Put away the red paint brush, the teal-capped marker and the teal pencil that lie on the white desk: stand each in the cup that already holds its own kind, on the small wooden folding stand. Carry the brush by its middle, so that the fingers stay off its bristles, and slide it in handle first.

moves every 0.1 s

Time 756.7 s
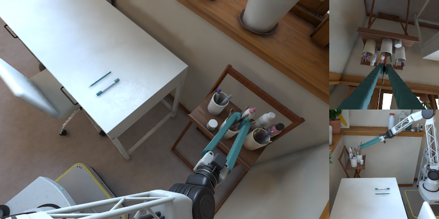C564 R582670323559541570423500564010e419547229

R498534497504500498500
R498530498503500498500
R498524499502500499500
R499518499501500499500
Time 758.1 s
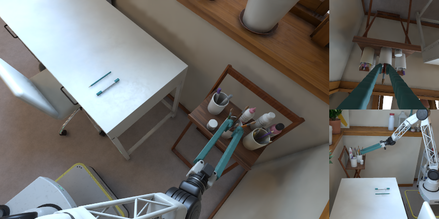C564 R582685322560536571424499565021e433552230

R489496487
R482492478500501500500
R477489474501502501479
R468483480501501504500
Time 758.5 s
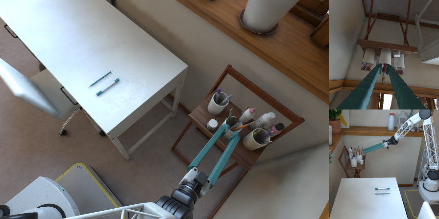C564 R574682314561535571425499566021e425549227

R460480492501499507500
R453484514500495512500
R451492533500492516500
R453498542498490518500
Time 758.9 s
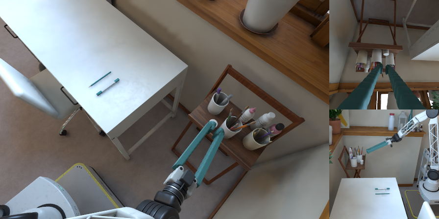C564 R556676319552543574423486563009e408544225

R455501542496490518500
R457503542493492517500
R457505541491493516500
R456506540490494514500
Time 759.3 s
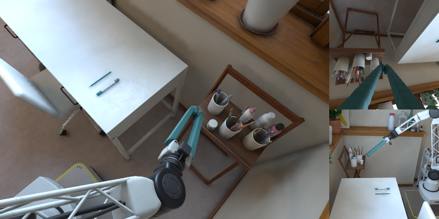C564 R537677336533559573422473557000e401543228

R456508538489496513500
R455508537489497511500
R458509535489498508500
R460510533489499506500
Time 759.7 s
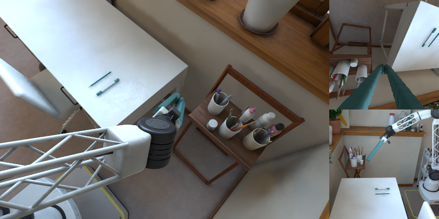C564 R519681352521575563425471560000e396542233

R461509531489500504500
R462510529490501503500
R463509529492501502500
R463510528493502501500
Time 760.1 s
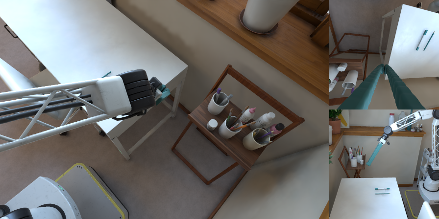C564 R504685365520584550427478565000e393542239

R463509527493502499500
R464510527493502498500
R465510527495502498500
R464510527496502497500
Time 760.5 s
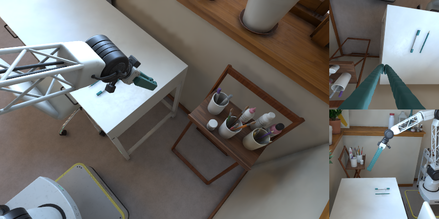C564 R489689377525589539430488570000e389543245

R463510527497502496500
R462512529498502496500
R461512529499502495500
R458513531500500496500
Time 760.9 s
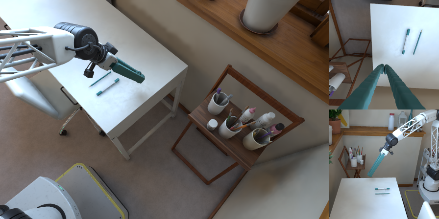C564 R473694390533588534432498573000e385543252

R456513533501499497500
R461513529501497498500
R467511524501496500500
R476508517501496501500
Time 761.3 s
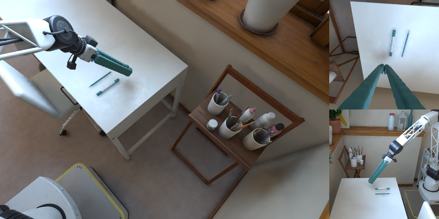C564 R457699402537586534430502572000e381545260

R483505512
R490503507501498502500
R495502504
R498501501500498501500
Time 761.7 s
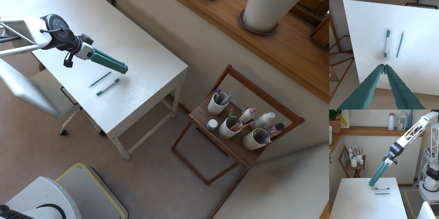C564 R452700406536586536429500570000e381545262

hold
hold
R500500500
hold
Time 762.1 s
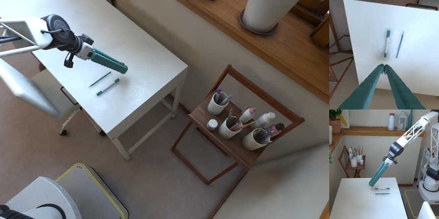C564 R452701406535587536428500569000e381545262

hold
R500507500
R501514500
R502522501500501500500
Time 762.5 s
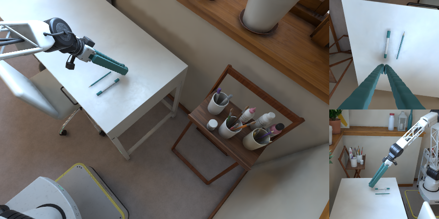C564 R452705406535587536428500569000e381546263

R501525500
R497522496
R492513491
R488505487
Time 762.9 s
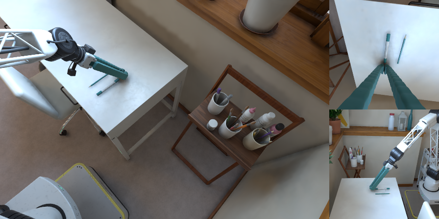C564 R450713404535586536428500570000e382547267

R486502484
R482499480
R478500476
R474500472
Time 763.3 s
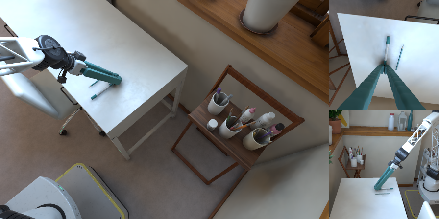C564 R442713395536586536428500570000e378544259

R471500469
R473501470
R476501474
R482501480
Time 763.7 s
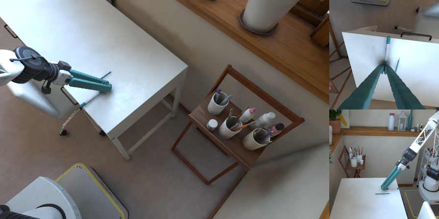C564 R430712384536586537428500570000e373542248

R485500484
R489501488
R491500491
R493501493
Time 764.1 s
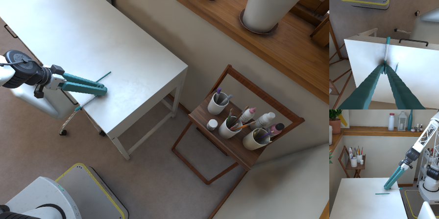C564 R426713380536586536428500570000e371541243

R495499494500500501534
R498493498
R500486500500500501500
R496481495501500503500
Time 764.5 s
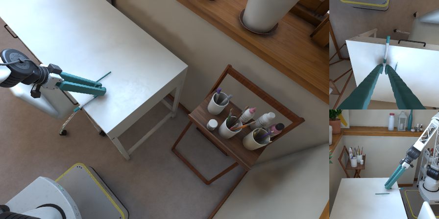C564 R425709378534586536428499570014e371540239

R489481485503500505500
R479488473505500507500
R470497463506499509500
R466500459507499510500
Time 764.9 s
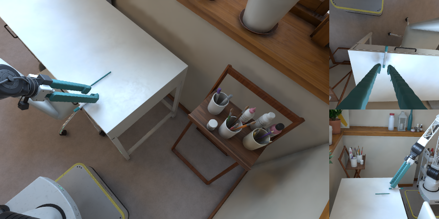C564 R415705366526586544429486569034e367539221

R467501460506500510500
R471502465503500508500
R476502471501499505500
R482501479
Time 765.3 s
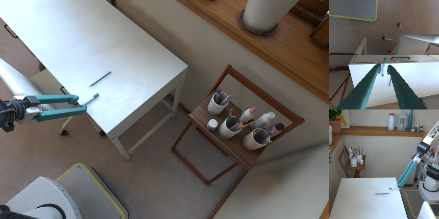C564 R403705352518585550430476567034e363540199

R488501485
R493501492
R496500495
R497501498
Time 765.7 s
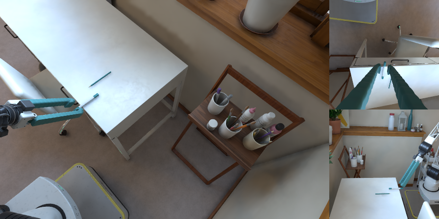C564 R400705349518585549430476567034e362541194

hold
hold
hold
R500505502500501500500
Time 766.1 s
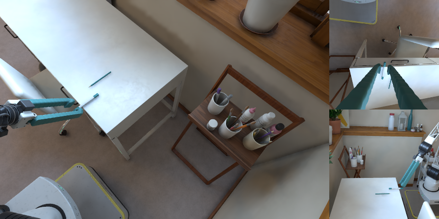C564 R400706349518586549430476567034e362541194

R500510504
R499516506
R498517506
R498517505
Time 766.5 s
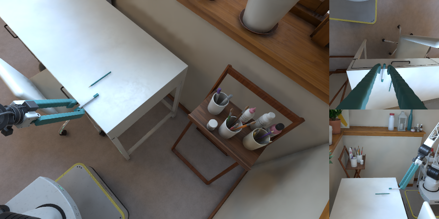C564 R400712351518586548431476568034e364540202

R498513503
R498511502
R498509501
hold
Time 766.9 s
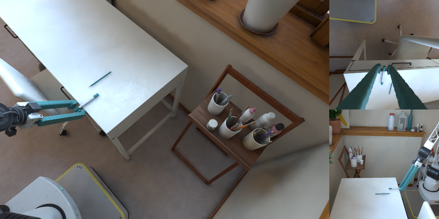C564 R399717352518586548431476568034e365539207

hold
hold
R500500500500500500466
hold
hold
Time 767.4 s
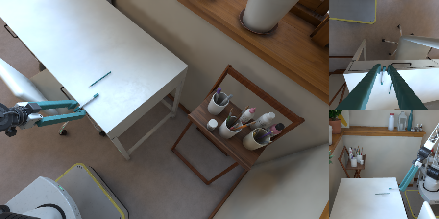C564 R399717352518586548431476568034e365539207

hold
hold
hold
hold
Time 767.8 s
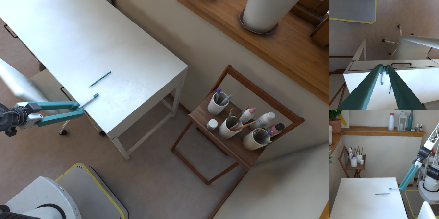C564 R399717352518586548431476568014e365539207

hold
hold
hold
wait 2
R500498500
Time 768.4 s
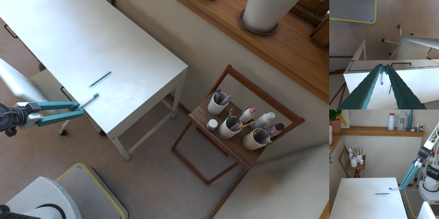C564 R399717352518586548431476568014e365539207

R500493500
R500487500
R500481500
R500478499
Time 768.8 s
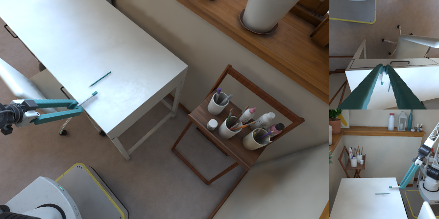C564 R399710352518586548431476568014e364540203

R500480500
R500486500
R501493501
hold
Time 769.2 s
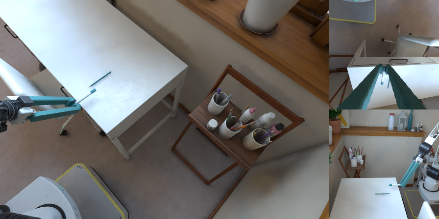C564 R399705352518586548431476568013e364540198

R500500500
hold
R501500499
R507498500
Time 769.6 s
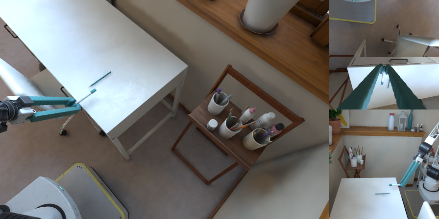C564 R399705352518586548431476568013e364540197

R515494501
R526490501500502500500
R535487501501504500500
R544484501503508501500
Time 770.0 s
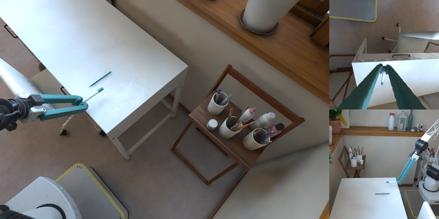C564 R411701353517585549433473569013e361540198

R550482501504513503500
R555481501506519505500
R557480501508525507500
R557481500510529509500
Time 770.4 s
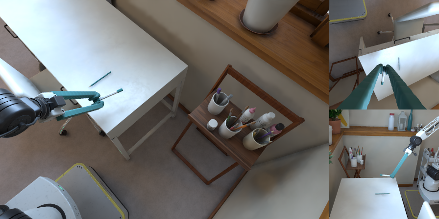C564 R433692353521582553459458581013e358540200

R557482500511530510500
R556483500512530510500
R555483500513529510500
R555483500514529511500
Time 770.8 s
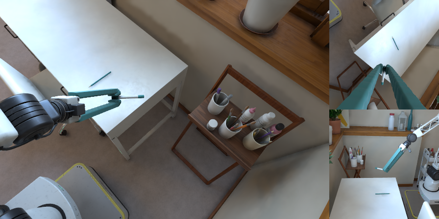C564 R455684354529577557502440580013e357540204

R556483500514528512500
R556484500514527512500
R555485501515527513500
R555486502516527513500
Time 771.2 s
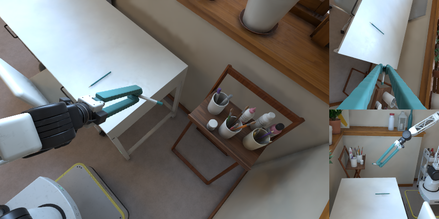C564 R478677354535571561542430557013e360539211

R554486502516526513500
R553486502516525513500
R552486502517524513500
R552486503518524514500
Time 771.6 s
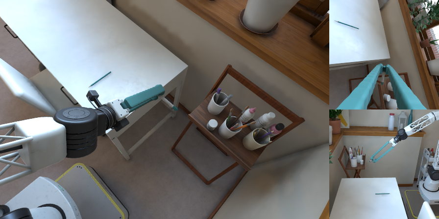C564 R501671354542564564571433521013e367539218

R553486503519523514500
R553485503519522515500
R554484504520522515500
R554485504520522515500
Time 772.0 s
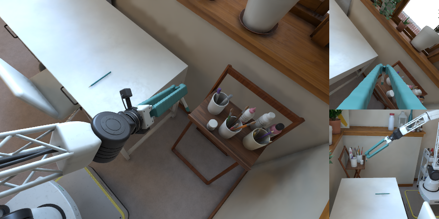C564 R524666355548557567585452480013e378540225

R554486504521521515500
R555485503522520515500
R557486503522519515500
R557487503520516513500
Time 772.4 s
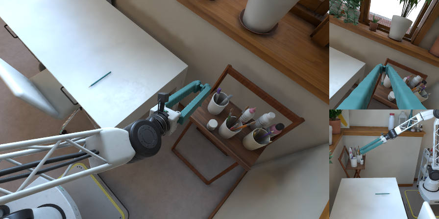C564 R547661356554549569583484446013e392541231

R557488503516513511500
R550489503511509507500
R542492502507506503500
R530493502504503500500
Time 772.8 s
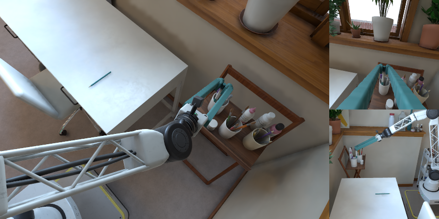C564 R567657356556545569577500437012e406544236

R521496501502502500500
R513496501
R507498501
R503499501
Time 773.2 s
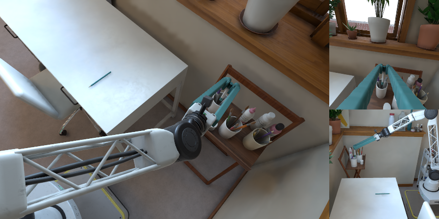C564 R572656356557544569577501436012e410546237

R501500500
hold
hold
R500506499
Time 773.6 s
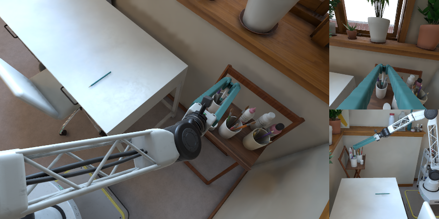C564 R572656356558544569577501436012e410546237

R500514499501500499500
R499524499502500499500
R498530498503500498500
R498535498504500498500
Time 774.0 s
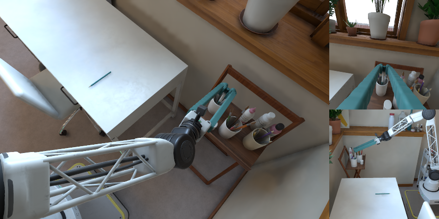C564 R572667356559540570576501436012e415547239

R499537498505499498500
R499534498504499499500
R499529498503500499500
R499523498502500499500
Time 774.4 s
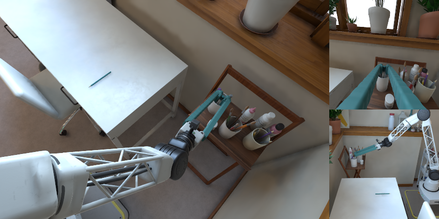C564 R571681355559535573577503436012e426551243

R500519498
R500513499
R499510500500500500513
R499506500
